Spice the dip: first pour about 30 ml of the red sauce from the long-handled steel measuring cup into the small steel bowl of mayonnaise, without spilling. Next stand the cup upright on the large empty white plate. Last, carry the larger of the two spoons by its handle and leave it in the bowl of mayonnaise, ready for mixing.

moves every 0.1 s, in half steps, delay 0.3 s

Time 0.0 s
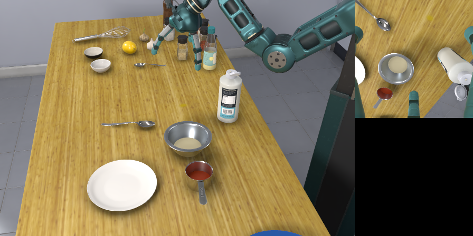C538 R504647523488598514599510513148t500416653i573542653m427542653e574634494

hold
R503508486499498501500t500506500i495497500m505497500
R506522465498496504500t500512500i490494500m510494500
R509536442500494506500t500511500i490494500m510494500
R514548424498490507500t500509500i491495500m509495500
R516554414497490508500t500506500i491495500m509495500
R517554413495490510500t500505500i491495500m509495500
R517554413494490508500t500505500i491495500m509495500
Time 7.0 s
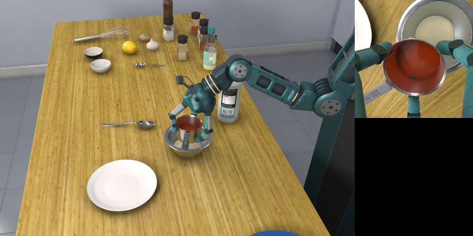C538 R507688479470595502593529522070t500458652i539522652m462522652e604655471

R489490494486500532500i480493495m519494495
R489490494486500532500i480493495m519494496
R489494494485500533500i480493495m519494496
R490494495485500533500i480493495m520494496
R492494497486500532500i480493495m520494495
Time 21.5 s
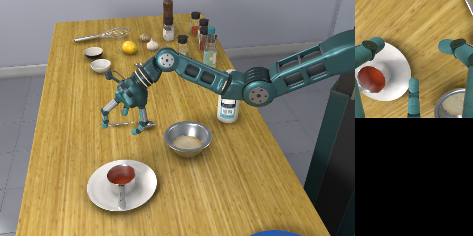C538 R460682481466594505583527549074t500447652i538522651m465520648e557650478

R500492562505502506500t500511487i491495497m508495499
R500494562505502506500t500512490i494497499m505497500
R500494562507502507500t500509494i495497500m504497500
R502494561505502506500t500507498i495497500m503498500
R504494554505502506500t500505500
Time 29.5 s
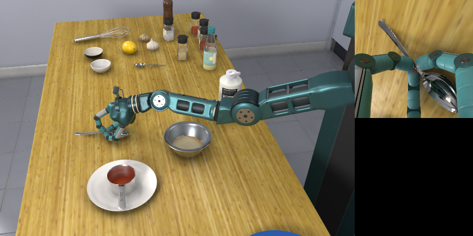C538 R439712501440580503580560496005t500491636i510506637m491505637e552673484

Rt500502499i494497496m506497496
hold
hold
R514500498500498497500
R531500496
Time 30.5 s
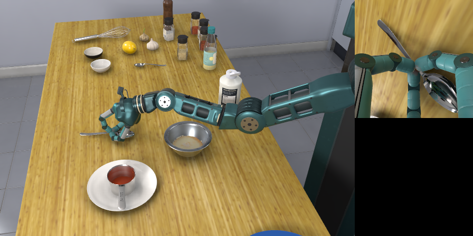C538 R446712501442581502581558497002t500493634i509505635m492505636e559685483

R544502495499498496500
R534502496499498496500
R520502498500498497500
R507502499
hold
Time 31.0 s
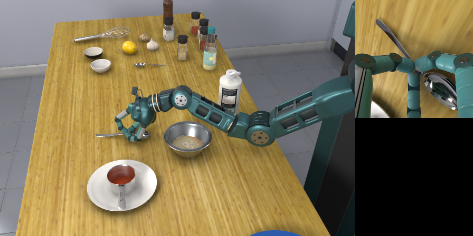C538 R459712499445583501583555498001t500493634i509505635m492505635e567695482

R500500500
Rt500500499i496498497m504497496
Rt500495501i500500499m500500498
Rt500490502i506503501m494504500
Rt500489503i508504502m492505502
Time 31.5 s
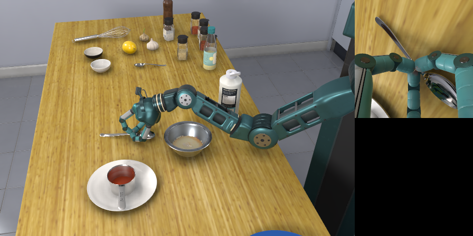C538 R461712499445584500584555499001t500493634i509505635m492505635e568695482

Ri508505502m492505502
Ri504502501m496503501
hold
hold
R500490500
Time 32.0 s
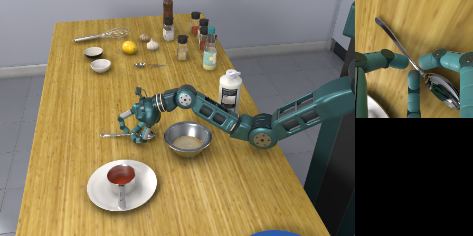C538 R461712499445584500584555499021t500482637i516510636m484509636e568695482

R499472499503496497500
R499466499507490493500
R497476497513484485500
R496488498518480481500
R494490497519478479500
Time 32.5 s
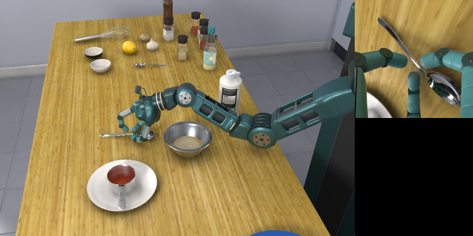C538 R461708499446584501584554502022t500481637i517510636m483510636e565693483

R496492496519476479500
R496490496518476481500
R497490497518478481500
R496490496518478481500
R496492496516480482500
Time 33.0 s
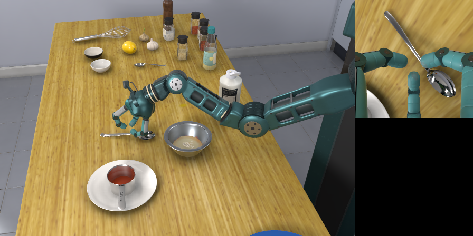C538 R460706498461592507589536527022t500481637i517510636m483510636e557682484

R497494497512484486500
R499496499507490490500
R500498500
hold
hold
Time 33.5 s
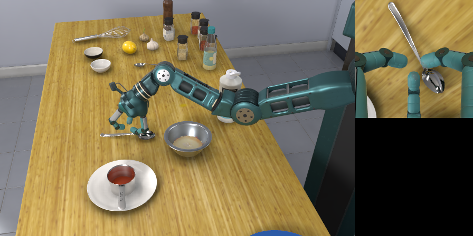C538 R460704498474596514587517547022t500481637i517510636m483510636e551671484

R500508500508502500500
R499518499516502499500
R499524496521500499500
R499526496524500499500
R499526499518500499500
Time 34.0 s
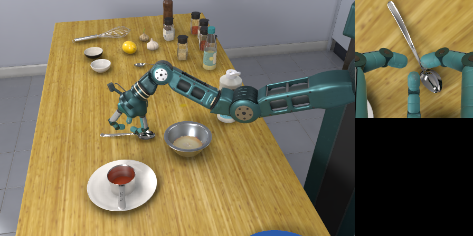C538 R460705498475595519587513547022t500481637i517510636m483510636e551672482

R497524503510500499500
R495524507
R495520507
R498510504
hold
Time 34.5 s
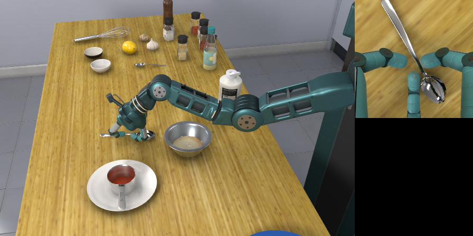C538 R459712498476591533587505549022t500481637i517510636m483510636e552674478

hold
Rt500504500i498499500m501499501
Rt500506500i496497500m503498501
hold
Rt500505499i496497500m504498500
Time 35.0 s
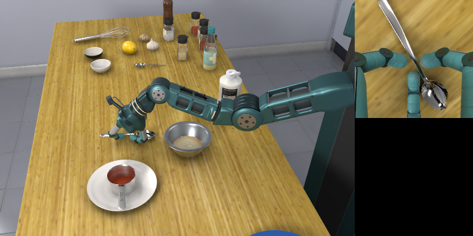C538 R459713499476591533587505549021t500481637i517510636m484509636e552674478

Rt500505499i496497500m504498500
Ri496497500m504498501
Rt500504500i500500499m504498500
Rt500504500i500500499m499500500
Rt500504500
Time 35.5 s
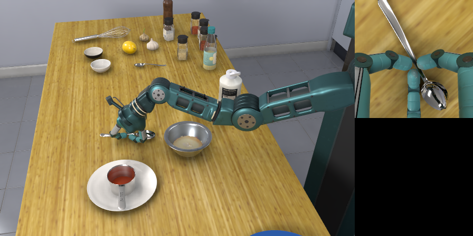C538 R458713499476591533587505549008t500490636i511507637m489506636e552674478

Rt500499500i497498499m502499499
Rt500500499i494497497m506497497
Rt500502498i492495495m508495495
Ri492495494
Rt500503498
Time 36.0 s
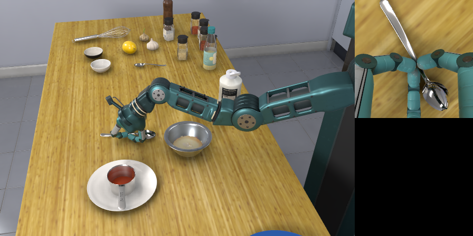C538 R458713499476591533587505549005t500493635i512507637m490506636e552674478

hold
hold
R500500500
R500490500e500488500
R500474500e501472499
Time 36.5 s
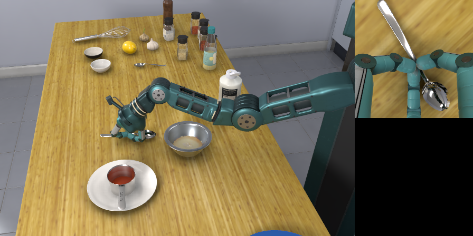C538 R458713499476591533587505549002t500494634i511507637m492504635e552674478

R500456500i493496495m506496496e501460499
R501446499e499456499
R501450499t500503499e499458499
R500460500e500460500
R500464500e500462500
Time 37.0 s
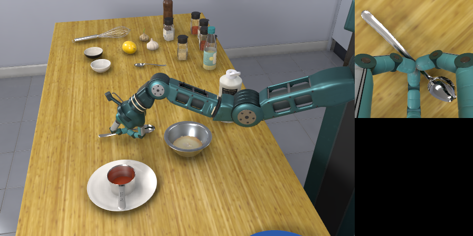C538 R458706499476591533587505549001t500494634i510506637m492505636e552667478

R500462500m507496495e500462500
R500460500e500462500
R500462500e500462500
R500462500e501464499
R500464500e501464499
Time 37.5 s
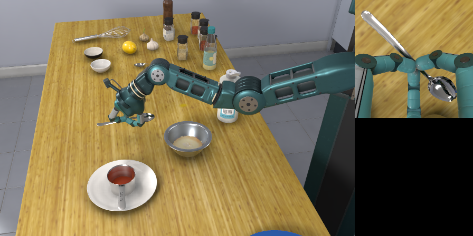C538 R458695499476591533587505549001t500494635i510506637m492505636e551656478

R500464500e501464499
R503470500e501466499
R503482500e503474497
hold
hold
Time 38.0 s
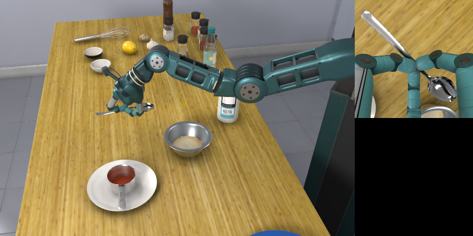C538 R458685499476591533587505549001t500494635i510506637m492505636e552646478

hold
hold
hold
R517500487494496505500
R539504472488490511500
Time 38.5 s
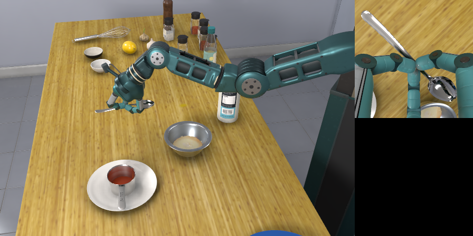C538 R459684499476591533587505549001t500494635i510506637m492505636e552645478

R561506460482484516500
R574504453478480520500
R585504448477478522500
R588504448478478520500
R584504449481480521500
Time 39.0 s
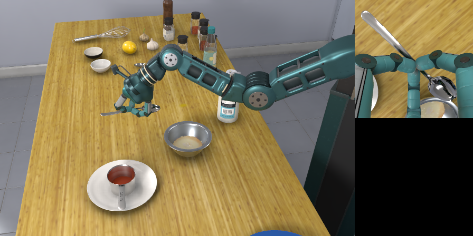C538 R468684492465591521581519555001t500494635i510506637m492505636e565663479

R575502455482484519500
R556500467485488514500
R536500477490492507500
R517500489494496503500
Rt500501499i495497496m505497497
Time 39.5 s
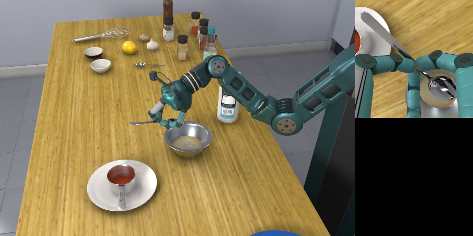C538 R489685479446584497565544562001t500494635i510506637m492505636e587681477

hold
hold
R507518502501500504500t500501500
R514536506502500511500
R519548509502500514500
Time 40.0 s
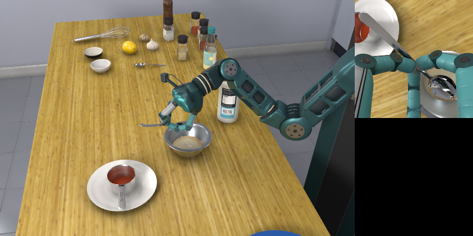C538 R492685477444583493562548562001t500494635i510506637m492505636e589682477

R521550508502500514500
R515544508501500510500
R510532505500500506500
R506522503
R504518502
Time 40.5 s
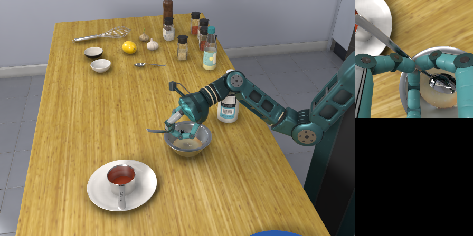C538 R496696478436577494557553563001t500494635i510506637m492505637e602688475

R501510501
hold
Rt500502499
hold
hold
